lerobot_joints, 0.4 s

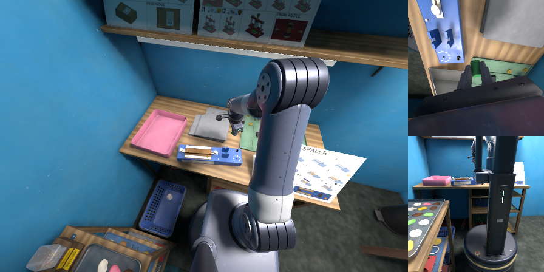R joints -18 41 93 -12 44 91, 499 112 965, 10 -12 -99, 89 45 3, 21. Torso joints 591. Base. Head 14 56. Camera 10 171 1605, 54 14 -83, 24 -97 0
{"j1.pos": -18.4, "j2.pos": 41.2, "j3.pos": 92.5, "j4.pos": -12.4, "j5.pos": 43.8, "j6.pos": 90.6, "grip.pos": 19, "t1.pos": 591.5, "forward.pos": 0.0, "left.pos": 0.0, "turn_left.pos": 0.0, "pan.pos": 14.1, "tilt.pos": 56.0}

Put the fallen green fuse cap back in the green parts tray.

{"j1.pos": -14.3, "j2.pos": 51.1, "j3.pos": 81.8, "j4.pos": -35.2, "j5.pos": 42.2, "j6.pos": 96.3, "grip.pos": 0, "t1.pos": 591.4, "forward.pos": -0.3, "left.pos": 0.0, "turn_left.pos": 0.0, "pan.pos": 14.0, "tilt.pos": 56.0}
